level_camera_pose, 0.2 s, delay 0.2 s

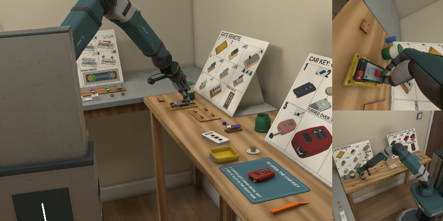R 58 478 1549, 40 92 -5, 21 -4 98, 2, tips 14 34 125, 16 58 126, 6 44 68. Base. Camera 514, -2 32 95, 100 7 0
R514620637540592495521496598002t500500500i500500500m500500500 B500500500

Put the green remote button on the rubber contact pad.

R514620637540591494522497598009t500494500i499507500m500500501
